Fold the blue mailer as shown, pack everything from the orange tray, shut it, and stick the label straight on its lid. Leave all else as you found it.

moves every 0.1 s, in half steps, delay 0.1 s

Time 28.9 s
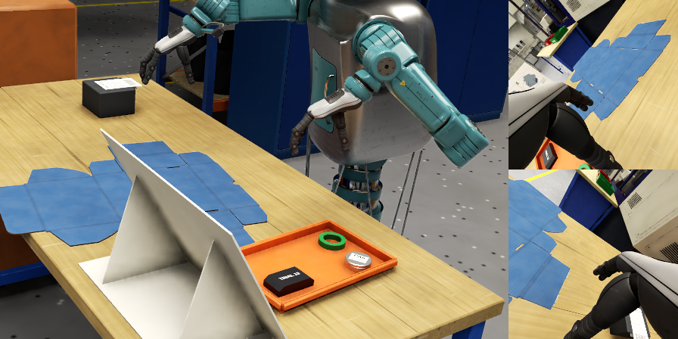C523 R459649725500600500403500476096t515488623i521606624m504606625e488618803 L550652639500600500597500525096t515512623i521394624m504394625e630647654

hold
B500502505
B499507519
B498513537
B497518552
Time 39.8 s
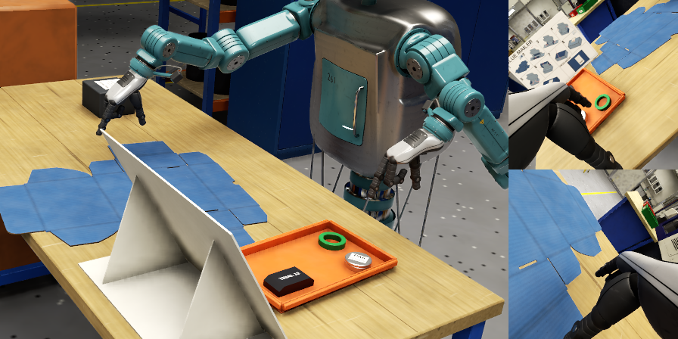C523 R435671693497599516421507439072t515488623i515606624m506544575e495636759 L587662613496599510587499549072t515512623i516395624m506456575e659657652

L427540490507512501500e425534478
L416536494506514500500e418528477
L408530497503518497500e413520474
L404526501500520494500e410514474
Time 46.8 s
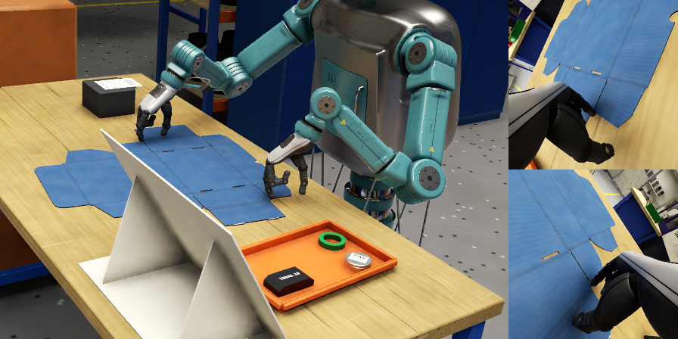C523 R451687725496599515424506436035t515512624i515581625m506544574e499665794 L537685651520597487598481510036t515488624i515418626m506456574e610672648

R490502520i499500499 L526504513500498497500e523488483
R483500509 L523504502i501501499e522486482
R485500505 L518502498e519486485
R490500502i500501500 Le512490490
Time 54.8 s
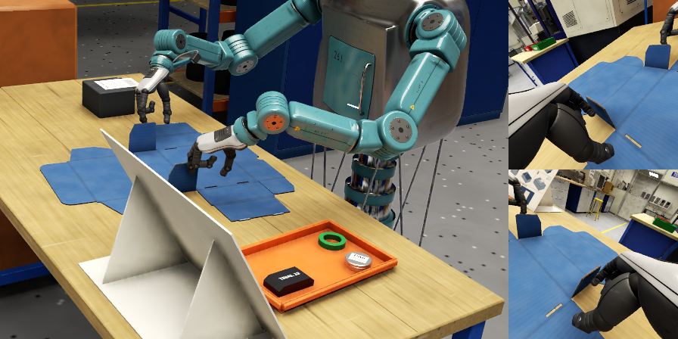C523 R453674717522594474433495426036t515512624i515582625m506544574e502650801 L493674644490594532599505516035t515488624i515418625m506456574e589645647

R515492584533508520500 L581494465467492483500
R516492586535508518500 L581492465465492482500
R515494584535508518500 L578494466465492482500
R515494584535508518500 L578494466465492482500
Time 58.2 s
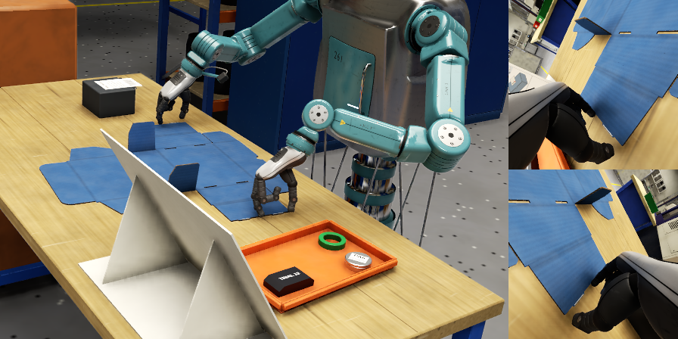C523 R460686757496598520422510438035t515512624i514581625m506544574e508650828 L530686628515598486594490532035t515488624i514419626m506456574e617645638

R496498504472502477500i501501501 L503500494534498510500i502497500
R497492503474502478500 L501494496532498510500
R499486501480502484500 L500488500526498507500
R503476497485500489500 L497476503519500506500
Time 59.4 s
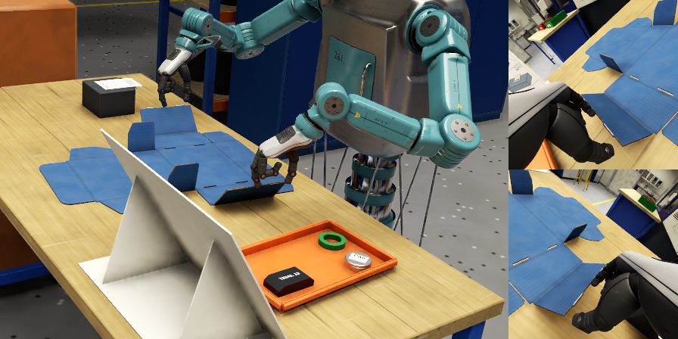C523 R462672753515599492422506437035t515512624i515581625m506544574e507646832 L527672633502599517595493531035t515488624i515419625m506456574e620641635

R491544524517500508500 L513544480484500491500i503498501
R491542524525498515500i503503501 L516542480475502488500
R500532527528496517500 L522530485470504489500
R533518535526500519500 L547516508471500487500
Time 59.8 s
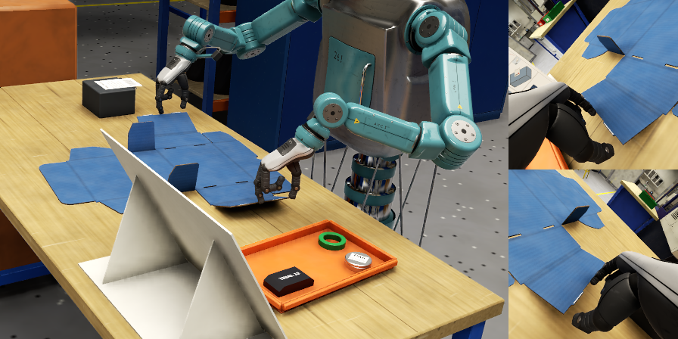C523 R460679758507600505422508438036t515512624i518583626m506544574e508647833 L530679628508600503594491532036t515488624i517417626m506456574e621642636

R570510545523504516500i498499500 L576510535475496488500i498501499
R594506548520508513500i497498500 L591506551480492490500
R596506540519508509500 L586506557481492491500i498501499
R585506508514506505500 L552506567486494492500
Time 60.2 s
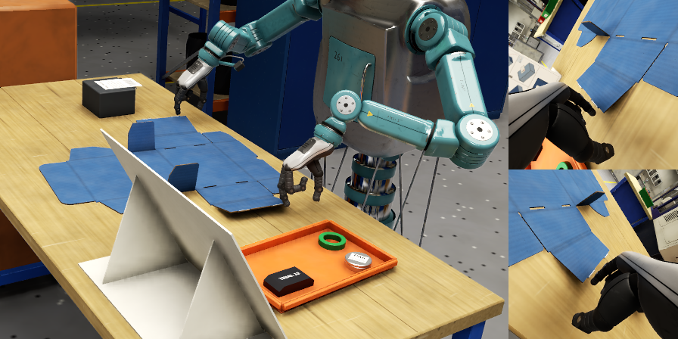C523 R474681767496598520419509443036t516512624i516583626m506544574e513646840 L546681635515598487592491537036t515488624i516418625m506456574e630640636

R572506472509504502500 L516506577
R563506444 L486506583498498496500
R557504433 L474504585
R546504439 L473502570
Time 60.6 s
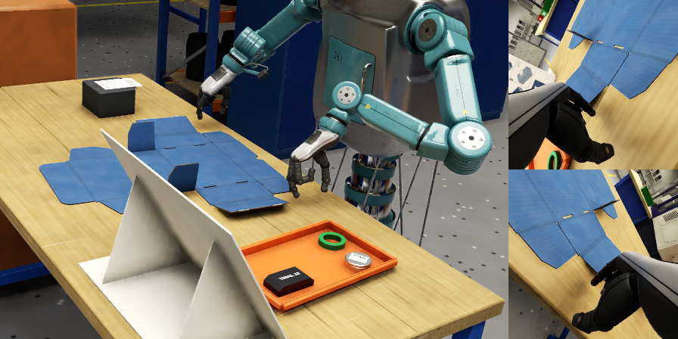C523 R488682761495597526417510445036t516512624i515582626m506544574e516653834 L549682651519597482591490540036t515488624i515418625m506456574e629646639

R533502455 L480502552
R517500475 L490502529
hold
R500502500
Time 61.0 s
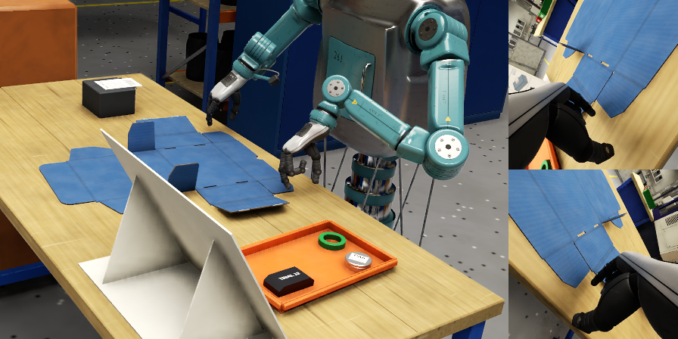C523 R494683753495597526417510445036t516512624i515582626m506544574e516659823 L545683660519596482591489540036t515488624i515418625m506456574e620653645

hold
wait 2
R499506501 L500508500
R499514501e500496508 L499514501
R500520500 L496520504
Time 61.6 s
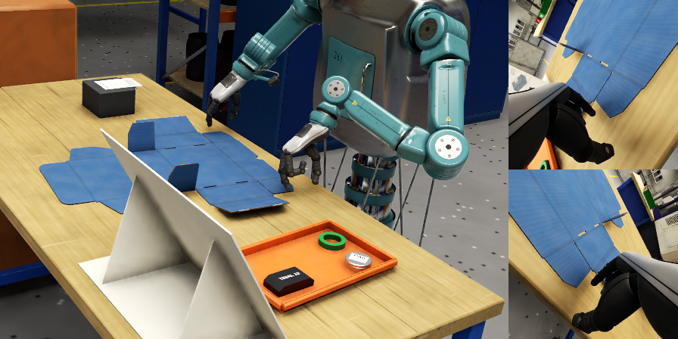C523 R494684753495597526417510445036t516512624i515582626m506544574e517659823 L545684660519596482591489540036t515488624i515418625m506456574e620653645

R500520497 L493520507
R502512491 L493512510
R507506487 L493504513
R509504484i501501500 L492504514
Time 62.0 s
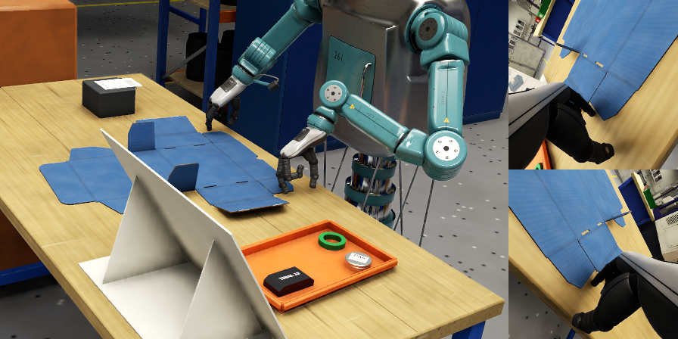C523 R494686752494597525417510445035t516512624i514581626m506544574e517659824 L544686662519596482591489540035t515488624i515419625m506456574e620654646

R509504487 L492504514i500499501
R505504491497500497500 L495502509504500501500
R504504496494500495500 L497502503509500502500
R501502499488500489500 L500502500514500505500i503498500e519490488
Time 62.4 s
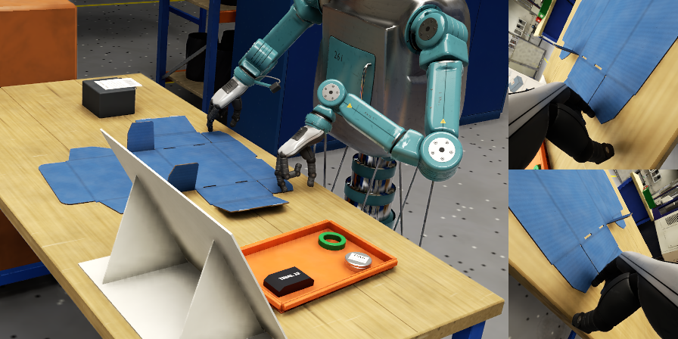C523 R495687751495597524416509446035t515512624i513581625m506544574e518660821 L543686663518597483591490541035t515488624i513419625m506456574e618655648

R500502500481500485500i503501500 L501502499522500509500
R500502503474500481500 L503502497529500513500
R500500503471500479500i504501500 L503500497533498514500i503497501
R500496503472500480500 L501494499532498513500
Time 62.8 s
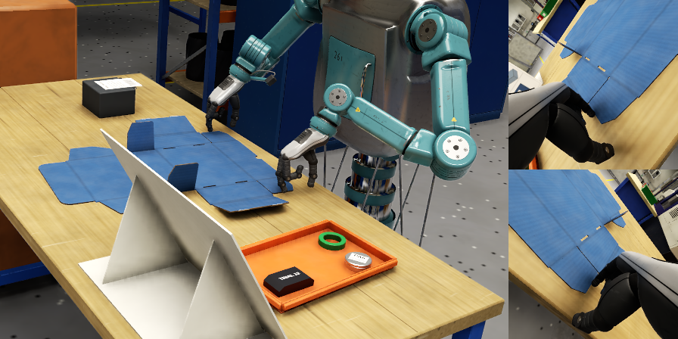C523 R495686751505599511417510446036t515512624i514582625m506544574e519659827 L543686663511599498591490540035t515488624i514419625m506456574e624653645

R501488499475500483500 L499488501527500512500i504498501
R504478496481498488500 L497478506522502509500
R508468491484496491500 L496470510517504508500i504500500
R511460485484490494500i504500501 L492460517514510508500
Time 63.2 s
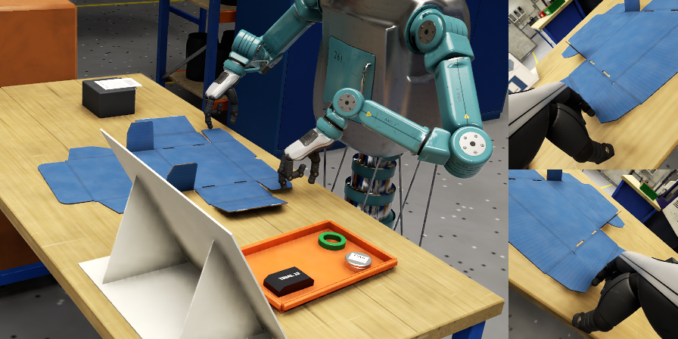C523 R495684751514599496417510446036t515512624i514582625m506544574e522656835 L543683662505599515591490540036t515488624i514417626m506456574e631650643

R513452477483486492500 L488452525515514511500i505500500
R520454467481482491500 L483452536517518511500
R525460458481480488500 L478460542519520509500i505500500
R529472451481480485500 L474474549523520508500
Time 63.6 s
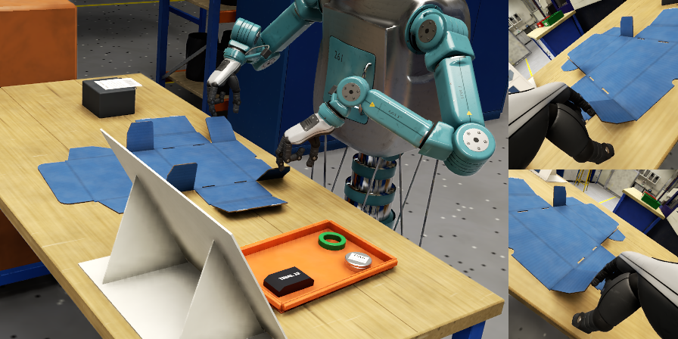C523 R498672746520597484422506437036t515512624i516582625m506544574e519655834 L540672668498597525595494531036t515488624i516418625m506456574e630647641

R530488446484480482500 L471488552526518505500i503500501
R527498444487482485500i502500500 L470498554521518503500i502501501
R526510445491484489500 L470508554514516502500
R525522447498486493500 L470522551506516497500i500501500
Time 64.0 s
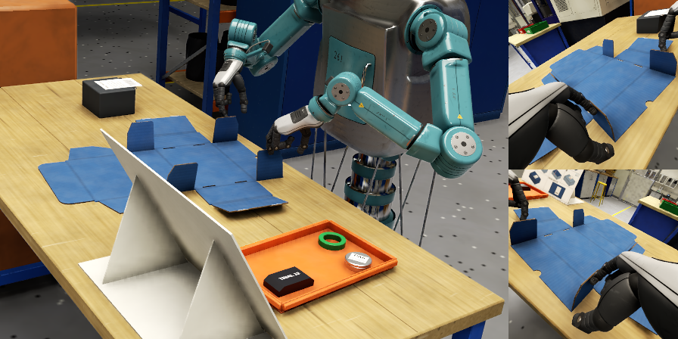C523 R503671736531593479431507428036t515512624i518582626m506544574e518657829 L535671678500592538598492519036t515488624i519418626m506456574e625650642

R523530451508486497500 L471530547498514493500
R518534457515486498500i499500500 L473536541494514486500i499500500
R514534464518488498500i499500500 L479536532491512483500i499500500
R509532476517490496500i499500500 L484530520492508482500i498500500
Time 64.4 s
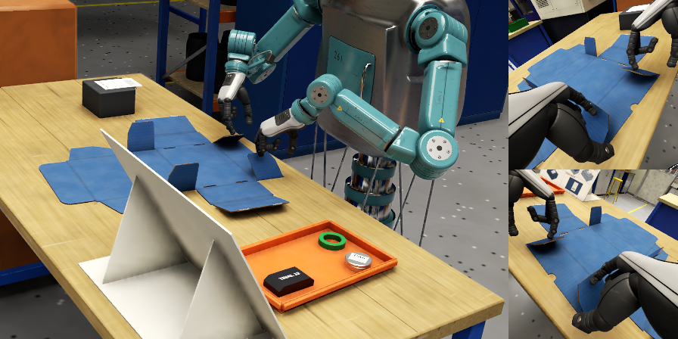C523 R508677726536593489438514423036t515512624i518582626m506544574e516660818 L529677687510593536599486510035t515488624i518419626m506456574e614654647

R502522489513494498500i499501500 L492520509495506487500
R495494512497502500500i498501500 L505494488500498503500i498499500
R489468533483510504500 L521470471506492517500i498499499
R481462550478512504500i498500500 L532462456512488522500i497499499
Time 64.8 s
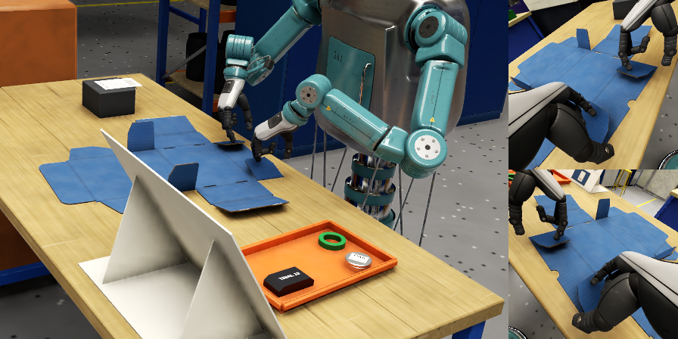C523 R508679726536593492440517422036t515512624i517582626m506544574e515660813 L529679687514593534598482509036t515488624i516419626m506456574e609655648

R474470558477512501500i498500500 L536468446512488519500
R470480559486506501500 L533480443506494511500i499500500
R473486554494496503500 L529486448500504506500i501500500
R477484536502484510500i501499500 L518484460493516505500
